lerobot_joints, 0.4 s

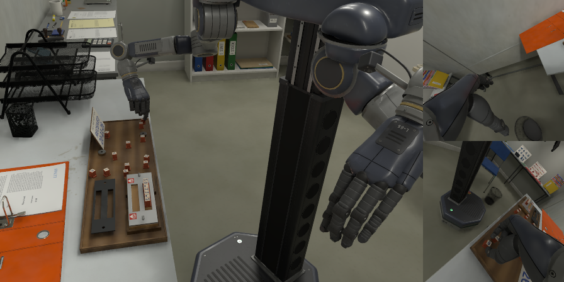R joints -64 -60 89 70 91 -103 -129, 174 -508 792, 0 0 -100, 6 100 0, 11, tips 15 28 124, 16 65 126, 7 44 74, -10 40 66, -21 39 59. L joints -87 -66 146 114 80 -112 3, 321 429 1112, 0 0 -100, -100 0 0, 96, tips 15 12 123, 21 -106 124, 4 -106 125, -13 -107 122, -28 -104 102. Torso joints 577. Base. Camera 724 607 1461, -52 -66 -54, -80 60 4
{"right_j1.pos": -64.4, "right_j2.pos": -60.0, "right_j3.pos": 88.5, "right_j4.pos": 70.0, "right_j5.pos": 90.8, "right_j6.pos": -102.6, "right_j7.pos": -128.7, "right_grip.pos": 12, "right_thumb_x.pos": 15.1, "right_thumb_y.pos": 28.2, "right_thumb_z.pos": 124.2, "right_index_x.pos": 15.5, "right_index_y.pos": 65.0, "right_index_z.pos": 125.8, "right_middle_x.pos": 6.6, "right_middle_y.pos": 43.6, "right_middle_z.pos": 74.1, "right_ring_x.pos": -9.7, "right_ring_y.pos": 40.1, "right_ring_z.pos": 65.9, "right_little_x.pos": -21.2, "right_little_y.pos": 39.2, "right_little_z.pos": 59.3, "left_j1.pos": -87.3, "left_j2.pos": -66.3, "left_j3.pos": 145.7, "left_j4.pos": 114.0, "left_j5.pos": 80.3, "left_j6.pos": -111.9, "left_j7.pos": 2.9, "left_grip.pos": 100, "left_thumb_x.pos": 15.0, "left_thumb_y.pos": 12.0, "left_thumb_z.pos": 123.1, "left_index_x.pos": 21.1, "left_index_y.pos": -105.7, "left_index_z.pos": 124.2, "left_middle_x.pos": 4.0, "left_middle_y.pos": -106.2, "left_middle_z.pos": 125.3, "left_ring_x.pos": -12.5, "left_ring_y.pos": -106.9, "left_ring_z.pos": 121.5, "left_little_x.pos": -28.1, "left_little_y.pos": -104.4, "left_little_z.pos": 102.2, "t1.pos": 576.8, "forward.pos": 0.0, "left.pos": 0.0, "turn_left.pos": 0.0}

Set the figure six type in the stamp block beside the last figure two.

{"right_j1.pos": -64.9, "right_j2.pos": -58.8, "right_j3.pos": 87.8, "right_j4.pos": 68.1, "right_j5.pos": 89.8, "right_j6.pos": -101.3, "right_j7.pos": -130.1, "right_grip.pos": 7, "right_thumb_x.pos": 15.2, "right_thumb_y.pos": 32.2, "right_thumb_z.pos": 124.2, "right_index_x.pos": 15.5, "right_index_y.pos": 59.0, "right_index_z.pos": 124.8, "right_middle_x.pos": 6.3, "right_middle_y.pos": 43.5, "right_middle_z.pos": 73.9, "right_ring_x.pos": -9.8, "right_ring_y.pos": 39.8, "right_ring_z.pos": 65.2, "right_little_x.pos": -21.0, "right_little_y.pos": 39.3, "right_little_z.pos": 59.3, "left_j1.pos": -87.3, "left_j2.pos": -66.3, "left_j3.pos": 145.7, "left_j4.pos": 114.0, "left_j5.pos": 80.3, "left_j6.pos": -111.9, "left_j7.pos": 2.9, "left_grip.pos": 100, "left_thumb_x.pos": 15.0, "left_thumb_y.pos": 12.0, "left_thumb_z.pos": 123.1, "left_index_x.pos": 21.1, "left_index_y.pos": -105.7, "left_index_z.pos": 124.2, "left_middle_x.pos": 4.0, "left_middle_y.pos": -106.2, "left_middle_z.pos": 125.3, "left_ring_x.pos": -12.5, "left_ring_y.pos": -106.9, "left_ring_z.pos": 121.5, "left_little_x.pos": -28.1, "left_little_y.pos": -104.4, "left_little_z.pos": 102.2, "t1.pos": 576.8, "forward.pos": 0.0, "left.pos": 0.0, "turn_left.pos": 0.0}
